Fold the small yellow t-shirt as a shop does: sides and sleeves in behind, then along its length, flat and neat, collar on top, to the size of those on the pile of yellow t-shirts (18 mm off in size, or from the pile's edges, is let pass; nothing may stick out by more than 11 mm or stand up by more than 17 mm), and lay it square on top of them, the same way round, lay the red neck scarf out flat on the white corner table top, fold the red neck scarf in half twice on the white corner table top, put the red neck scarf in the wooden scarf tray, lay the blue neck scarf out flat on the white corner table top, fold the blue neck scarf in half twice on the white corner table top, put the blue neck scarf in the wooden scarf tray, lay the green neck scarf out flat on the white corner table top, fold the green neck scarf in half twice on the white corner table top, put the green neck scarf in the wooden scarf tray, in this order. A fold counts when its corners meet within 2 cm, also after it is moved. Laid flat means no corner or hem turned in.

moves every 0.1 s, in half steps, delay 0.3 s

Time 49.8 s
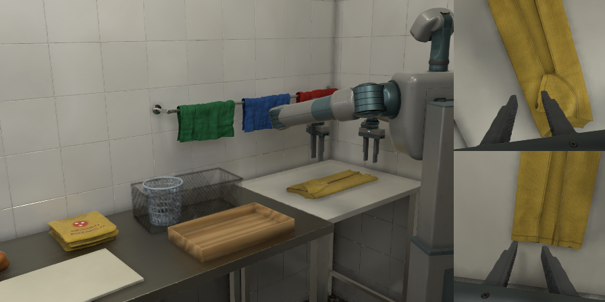C512 R679643819500600500441500581046e739587759 L606633798500600501544500410047e554567729

R407496474502488500500 L417498441500488500500 B507493477
R410496475500488502500 L419498443500488500500 B507493477
R412498475500488502500 L421498446500488500500 B506493477
R416498477500488502500 L425498448500488502500 B505493478
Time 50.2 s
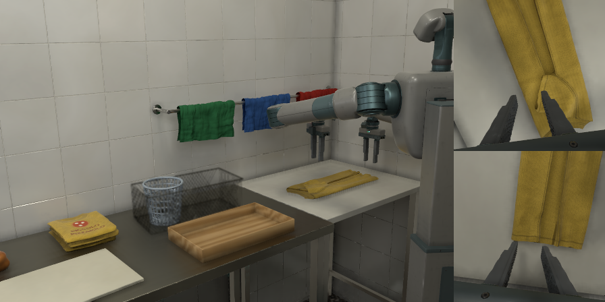C512 R679643818500600500441500581046e739586758 L606633798500600500544500410047e552565732

R422498474500490500500 L430496450500488502500 B505494480
R424496476500490500500 L432496452500490500500 B505494481
R428498478500490500500 L436496455498490500500 B505494483
R434498481500490500500 L440498459498492500500 B505495484
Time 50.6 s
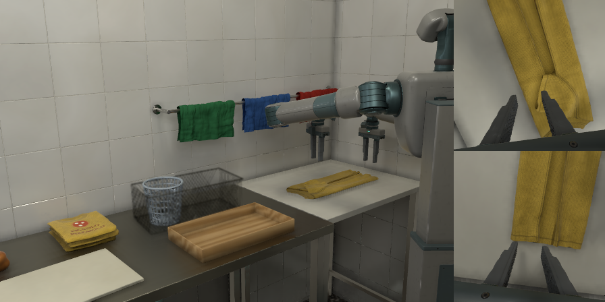C512 R679643819500600500441500581046e738585757 L606633798501600500544500410047e551564732

R442498483502492500500 L449498462498492500500 B504496485
R449498484502494500500 L453498468500494500500 B504496487
R455496486502494500500 L459496469500494500500 B503496489
R463496487500494502500 L466496473 B503497491
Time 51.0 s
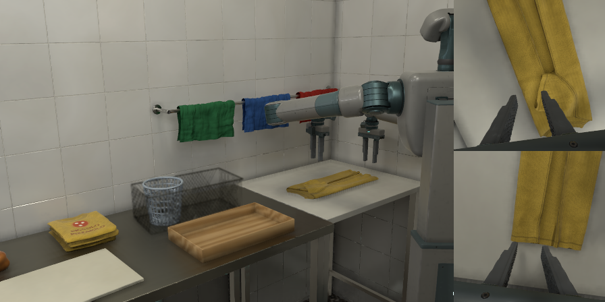C512 R678643818500600500441500580046e736583756 L605633798500600500545500410047e550562733

R471496488 L474498478500496500500 B502498492
R477498490 L479498484500496500500 B501498494
R485498493500498500500 L487498489
R492498495
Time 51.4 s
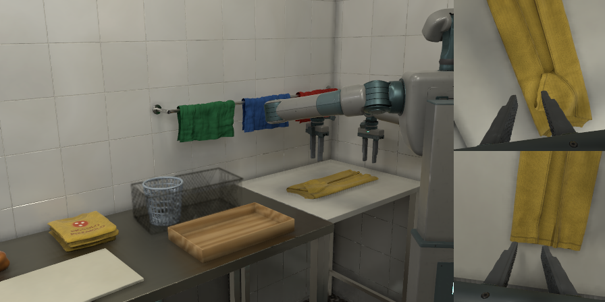C512 R678643818500600500440500580046e735581755 L605633797500600500544500410047e549560733

L498496494
hold
hold
hold
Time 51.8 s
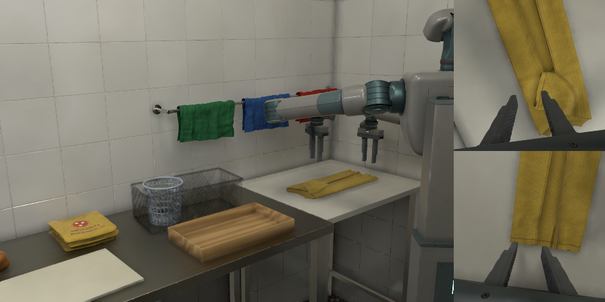C512 R677643818500600500440500580046e734581754 L604633797500600500545500411047e549560732

hold
R504498496500506500500 L517496509500506500500
R503498494500514502500 L530498520500510500500
R503498494500520502500 L547498532500516498500
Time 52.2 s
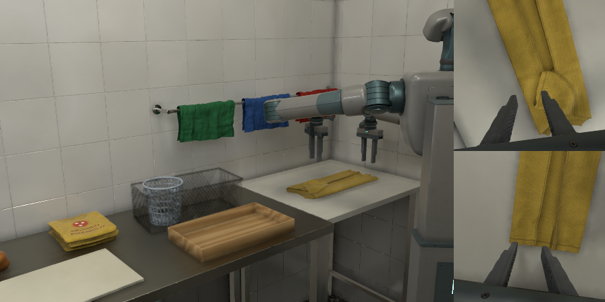C512 R676643818500600500440500580046e734581754 L604633797500600500545500411047e549560731

R505498494500524504500 L555498540500520498500
R505498494500528504500 L564498545500524498500
R503498492500532504500 L568498548500528498497
R503498490500536504500 L573500552500530498500
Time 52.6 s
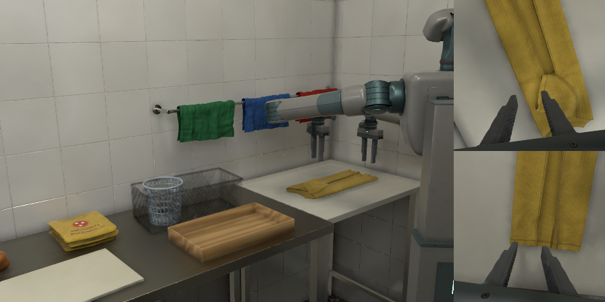C512 R676643818500600500445500583046e734581754 L607633799501600500541499409047e551561735

R505498490500540504500 L575500554502532498500
R505500492502542504500 L577502556502534498500
R505500494500544504497 L579504558502536498500
R503500492501546506500 L581504557500536496500
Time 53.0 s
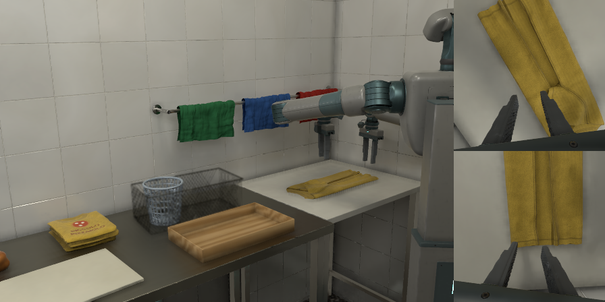C512 R677643817498600500457499590046e736584753 L616633806502600499529498404044e560563744

R505500492501548506500 L579506558500538496500
R503502492502548506500 L577508554500540496500
R503504494501550506500 L575510552502542496500
R503504494501550506500 L570510550502542496500
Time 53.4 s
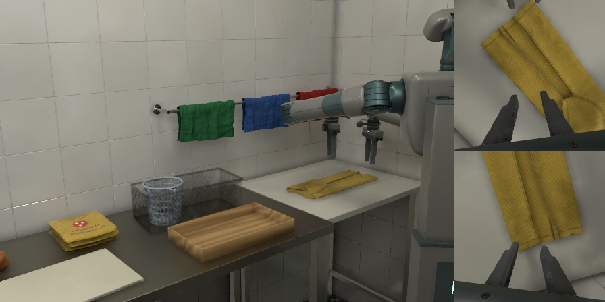C512 R677643816496600502479498598043e738587752 L628634816503600498511498401044e571566754

R505504494501550506497 L566512549502542496497
R505506494501550506500 L562516545502542496500
R506508496501550506500 L557518539502542498500e575498538
R504508496501550506500 L553520534502542498500e573500534
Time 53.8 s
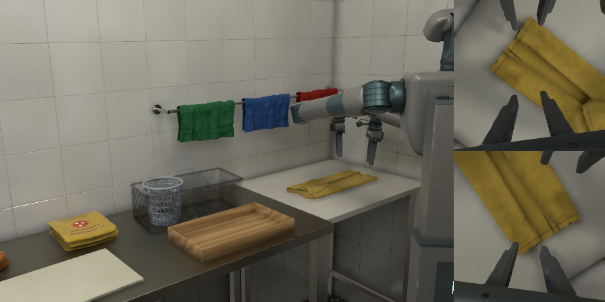C512 R678644816493600504510497599043e739592750 L642636826505600496485497401044e583567762

R504508496500550504500 L547518530500542498500
R502508496502548504500 L540520527500542496500
R502510496502546504500 L534522523500540496500
R502512498502544506500 L530524518502540496500
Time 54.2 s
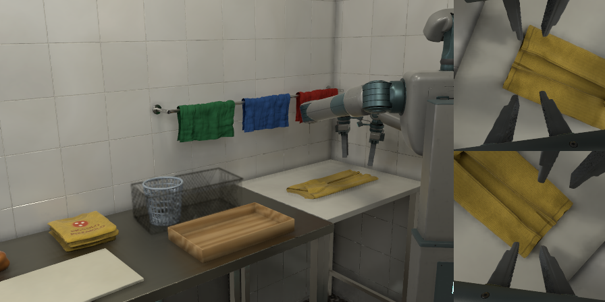C512 R678646815491599506538498593040e740596748 L651639833506600495462498407041e595567768

R502510498501542506500 L525524514502538496500
R502510498501540506500 L519524510502536498500
R502510498500536504500 L515524507500534498497
R502518498500530502500 L510524503500532498500
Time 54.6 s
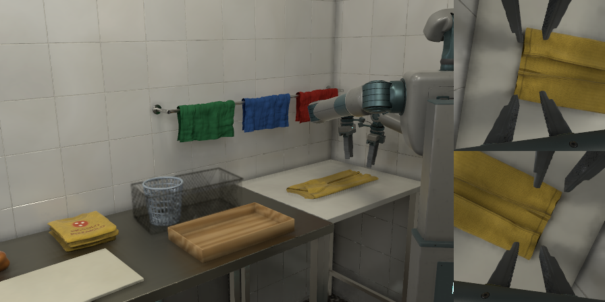C512 R678648815491599510561498579040e739600745 L657643838507599493442498419041e604568772

R502526498500522502500 L508526501500530498500
R502538498 L504530500500522498500
R502546498 L502536498
R502538496 L502542498500506500500
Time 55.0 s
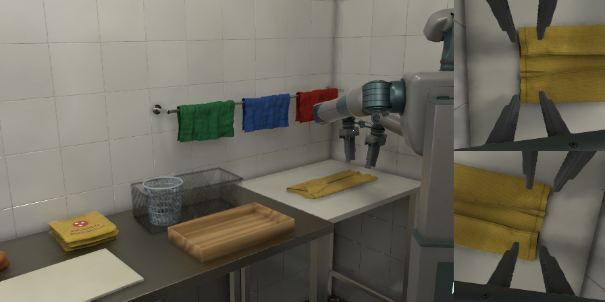C512 R678650815490599512576500565040e738603743 L659648839507599491427499432038e610570773

L502542496
L502532496
L502516496502500500500
hold
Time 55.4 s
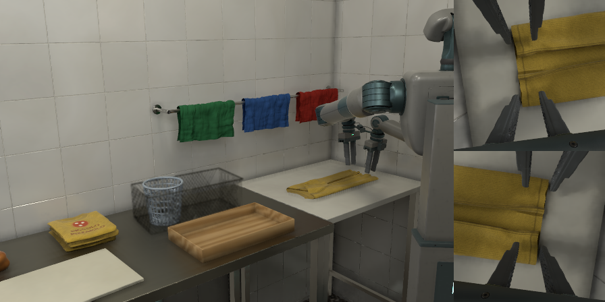C512 R678656815491599512579500561040e737605741 L660652840507599490421500439038e613573773

hold
hold
hold
hold
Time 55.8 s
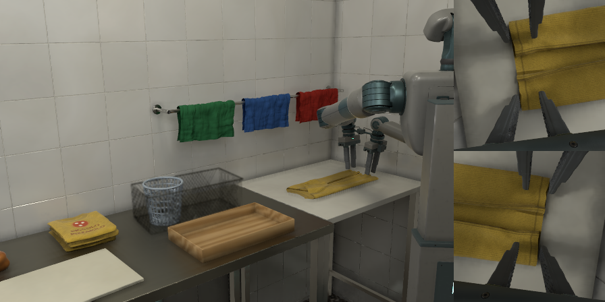C512 R678658815490599512579500561040e737606741 L660658840507599490420500440038e614575772

R504498498 L504496498
R504496500
hold
R504496498
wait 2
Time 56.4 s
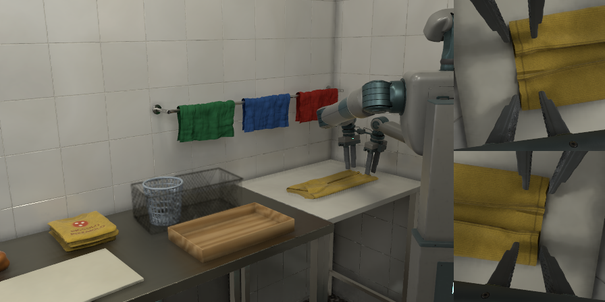C512 R678658815491599512579500561040e737606741 L660658840507599490420500440038e614575772

hold
R504504498 L504502496
R506510496 L504508496
R508516495 L506516496
R509518493 L506518498
R510518495 L506518498
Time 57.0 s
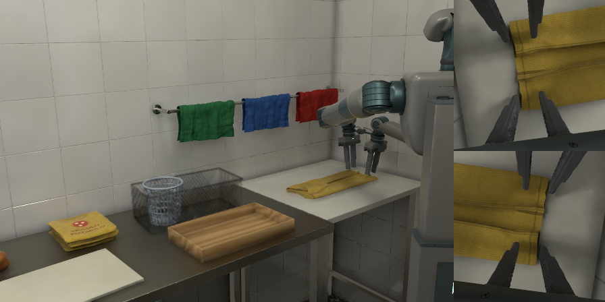C512 R679658815490599512579500561040e737606741 L660658840507599491420500440038e614575772

R508518495 L506516498
R506516496 L504516498
R504516496 L502516498
R504514496 L502514496
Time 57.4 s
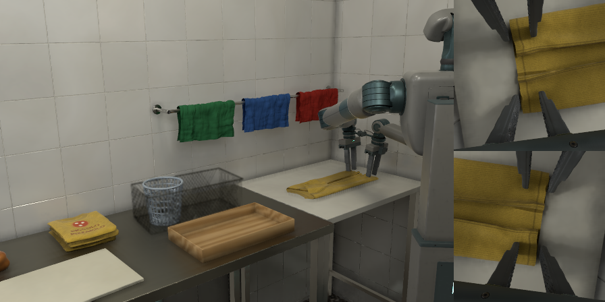C512 R680661815490599512579500561040e738607740 L661661840507599490420500439038e616576772

R502512498500500500497 L502510496
R502510498 L502508496
R502508498 L502506496
hold
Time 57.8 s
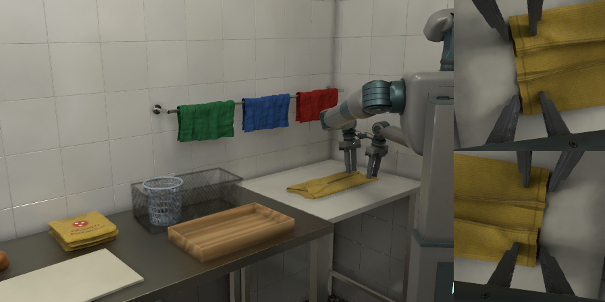C512 R680664815490599512579500561040e738608739 L661664840507599490420500440038e617578772

hold
hold
hold
R502508496502500500495 L500504496500500500495
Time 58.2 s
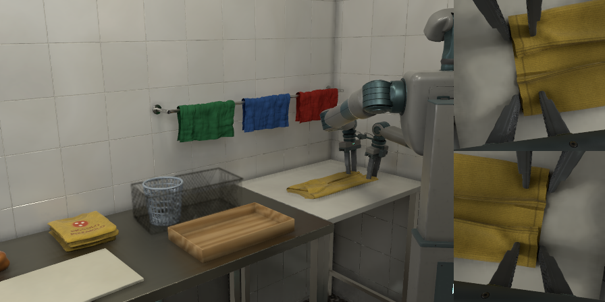C512 R680664815490599512579501561037e738608739 L661665840507599491420500440038e618578772

R499508494502500500490 L499504494500500498490
R499508494 L497504492
R499508494500502498495 L495504492500500498494
R497508492 L495504490
R497508492500500498494 L495504490500500500495
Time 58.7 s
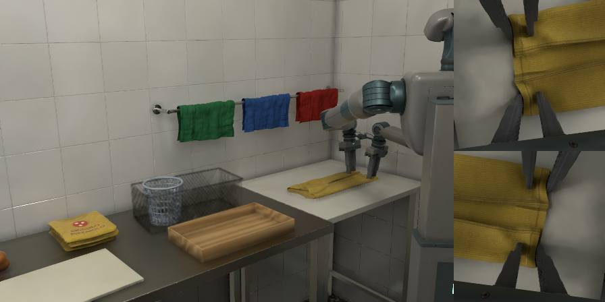C512 R680664814490599512579501561027e738608739 L661665839507599491420500440028e618578772

R495508490 L493504491
R495508492500500500496 L493504491500500500495
R495508490 L493504491
R495508490500500500494 L493504491500500500494
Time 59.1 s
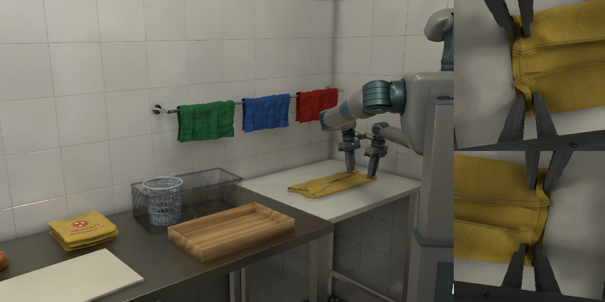C512 R679664814490599512580500560016e738608739 L660665839507599491420500440017e616578771

R493508491500500500494 L493504491498500500494
R493508491 L493504491
hold
hold
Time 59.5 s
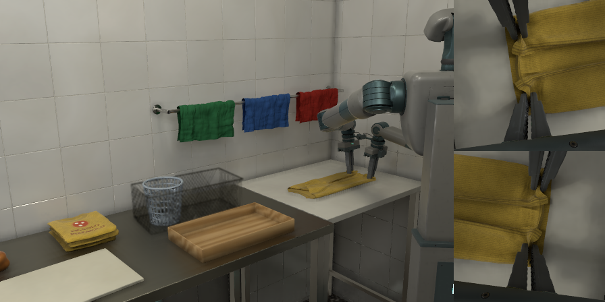C512 R678664813490599513580500560007e737609738 L659665838507599491420500440006e614579771

L498504494500500500500
R499508494
hold
hold
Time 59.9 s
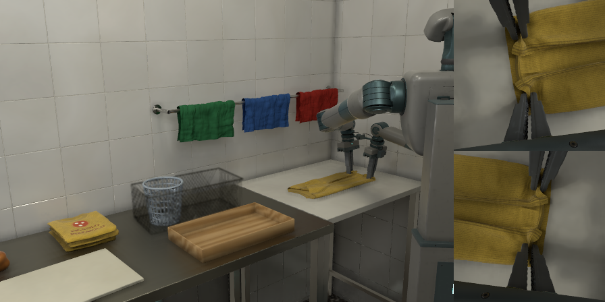C512 R677664813490599513580500560006e737609738 L658665837507599490420500440006e613579771

hold
R497498492500500498500 L495494492e496492502
R495486490502500498500 L493484491502500498500
R491472489504500496500 L489470489502500496500
R487460487504500496490 L487458487503500494490
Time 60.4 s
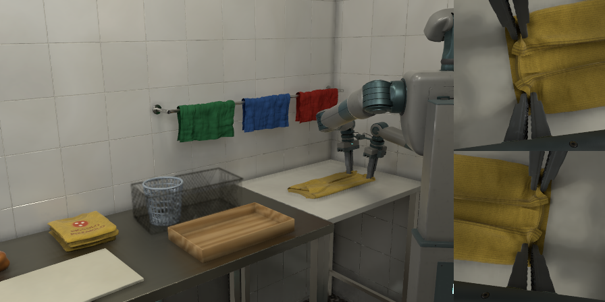C512 R677664813490599513580500560006e737609738 L658665837507599491420500440006e613579771

R485448483503500494500 L485446483503500494500
R482444479505500494500e487480511 L482442479505500494500
R478442478505500492500e491474517 L478442478505500494500
R476444476507500491500e496468522 L474444476505500492500
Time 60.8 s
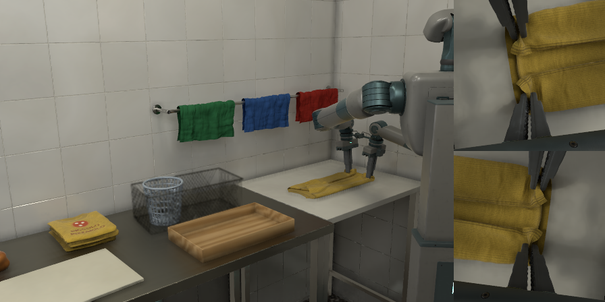C512 R676661812492599514580498560005e736609738 L657661836509599492420502440005e607577770

R472444474507500491500e496462528 L472444474507500489500
R470446472507500489500e494460529 L468446473507500489500
R467448471507500489500e488456529 L465448469507500489500
R463450469507500489500e484454527 L465450467507500489500
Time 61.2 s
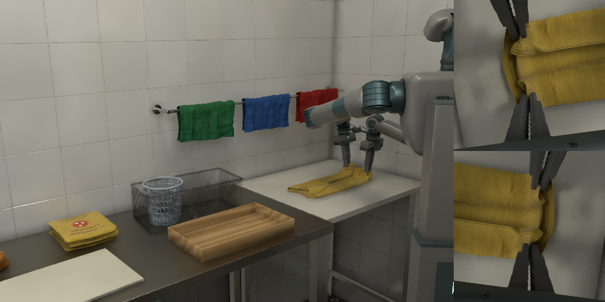C512 R672653809496598517579493560005e735606740 L653653833513599495420507440005e596574767

R463454467507500489500e482452528 L463452467507500489500
R463458467507500491500e478452526 L463456467507500489500
R463462467505500492500e478452524 L463462467507500489500
R465468469505500494500e478452522 L465466469505500492500
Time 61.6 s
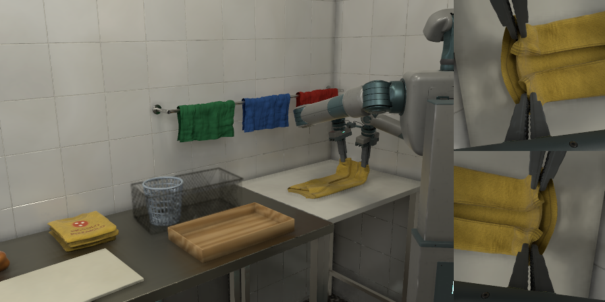C512 R667644804502598521579485560005e734600744 L648644829518598499421514440005e584571762

R470472472505500494500e477458518 L470474472505500494500
R476478476503500494500e479466512 L476478476503500494500
R485486483e482478505 L485486483
Re488486503
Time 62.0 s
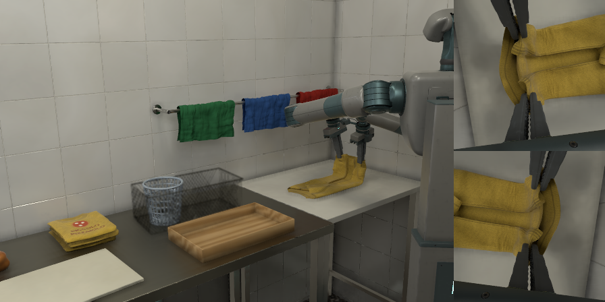C512 R660638800507597525578479559005e731593748 L641638825524597503422521441005e573569755

hold
hold
hold
R502498498502500500500
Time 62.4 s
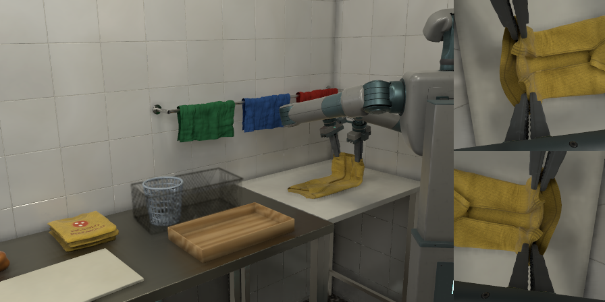C512 R657636797510596527577476559005e729589749 L638636822527596505423524441005e568568751

hold
B499501500
B495505500
B487513500
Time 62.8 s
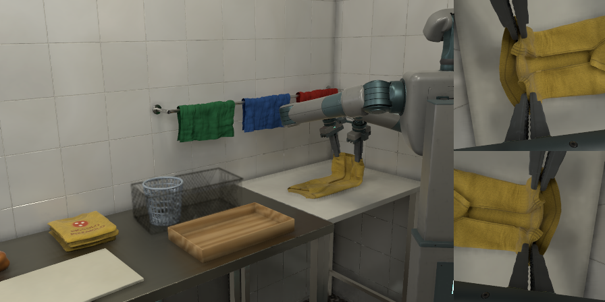C512 R657636797510596527577476559005e729589749 L638636822527596505423524441005e568568751

R499496494 B477523500
B468532500
B461539500
B457543500
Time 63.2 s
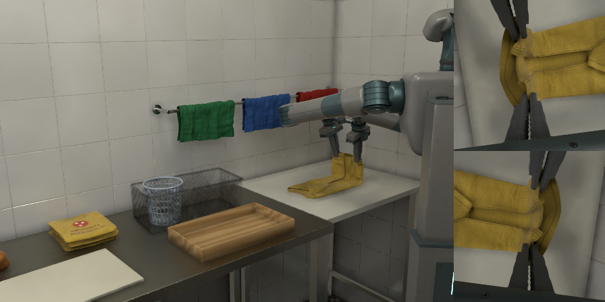C512 R655636796509596527577476559005e726589747 L636636820526596504423524441005e565568749

B455545500
B455545500
B458543500
B463538500
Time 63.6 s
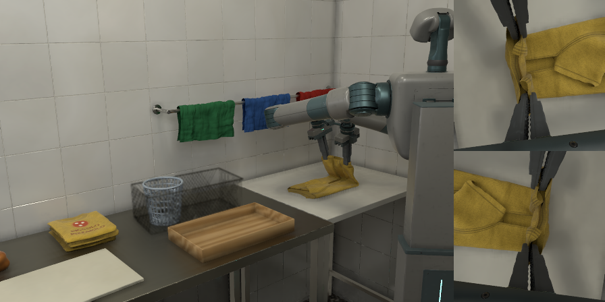C512 R636636781510596527577475559005e708589734 L617635806527596505423524441005e547567735

B469531500
B477522500
B487513500
hold
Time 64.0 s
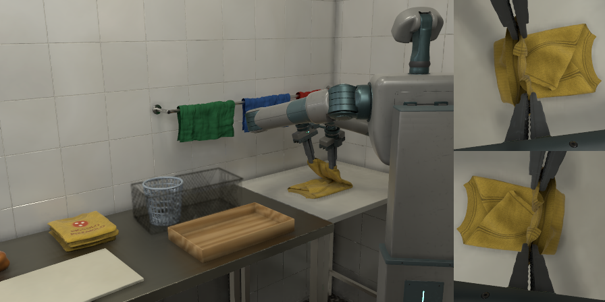C512 R616636766510596527577475559005e689589719 L597636791527596505423524441005e528568720

hold
hold
hold
hold
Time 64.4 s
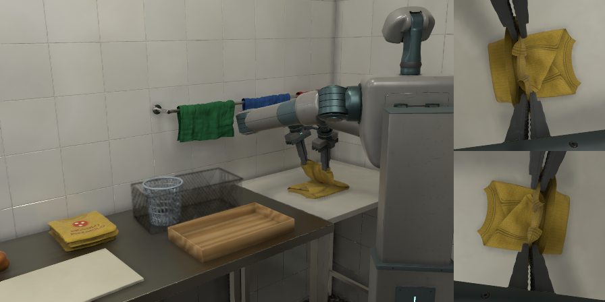C512 R609636760510596527577475559005e682589713 L590635785527596505423525441005e521568715

hold
hold
hold
hold
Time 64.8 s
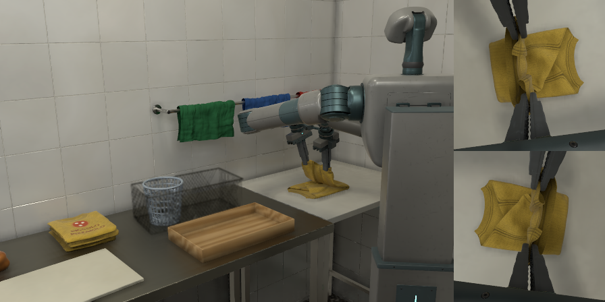C512 R610636761509596527577476559005e681589713 L591636786526596505423524441005e520568715

hold
hold
hold
hold
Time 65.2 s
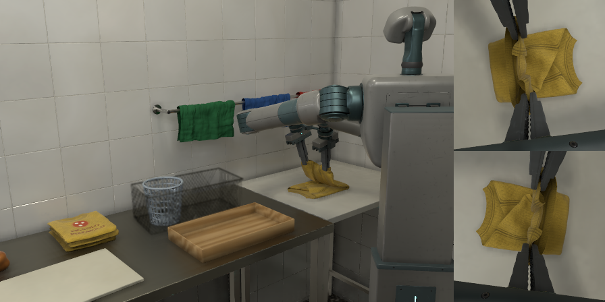C512 R609636761510596527577476559005e681589713 L590636786527596505423524441005e520568715

hold
R504498498 L504498498
R508498499 L508498499 B500500501
R512498501500502500500 L512498501500502500500 B499501503
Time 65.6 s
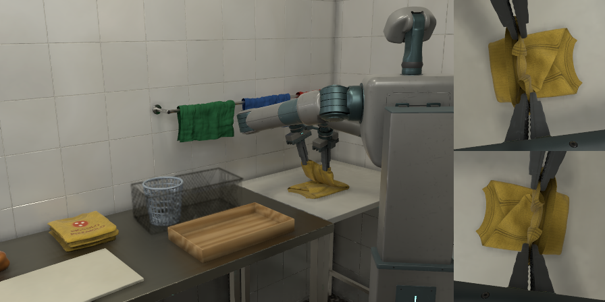C512 R609636761510596527577476559005e681589713 L590636786527596505423524441005e520568715

R518498502 L520496504 B499501505
R524498504500504500500 L527496508500504500500 B498502508
R533496507500504500500 L537496511500504500500 B498502510
R541498511500506500500 L547498514500506500500 B497503513
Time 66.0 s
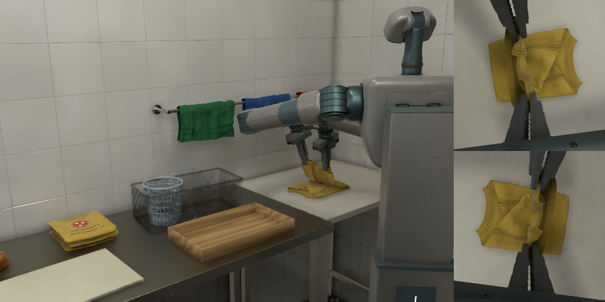C512 R610636761510596527577476559005e681589713 L590636786527596505423524441005e520568715

R549498514500508500500 L556498517502508500500 B497503515
R555498515500510500500 L564498521502508500500 B497503517
R561496515500510500500 L568498522502510500500 B496504518
R568498518500510500500 L576496526500510500500 B496504520
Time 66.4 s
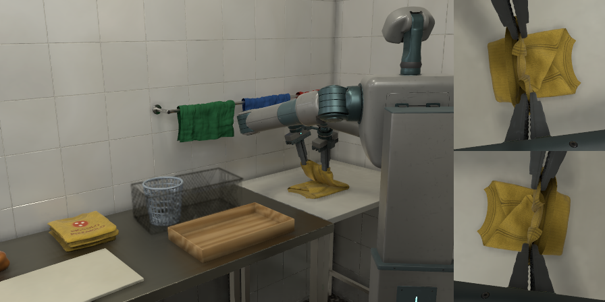C512 R609636760509596527577476559005e681589714 L589636785527596504423524441005e520568714

R572498520502510500500 L581496527500510500500 B495505521
R574498522502512498500 L587496529502510500500 B495505522
R580498523500512498500 L591498529502512500500 B495505523
R580496521500512498500 L593498528502512500500 B495504524
